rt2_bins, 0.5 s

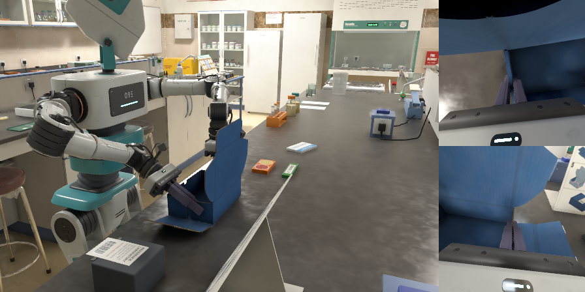R 507 -196 46, 85 0 -53, 0 -100 0, 2. L 476 32 32, 1 0 -100, -3 -100 0, 9. Base. Camera 938 -1098 544, -36 89 -29, 93 38 0

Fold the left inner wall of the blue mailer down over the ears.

0 128 128 128 128 128 128 255 128 128 121 127 127 128 237 128 128 128
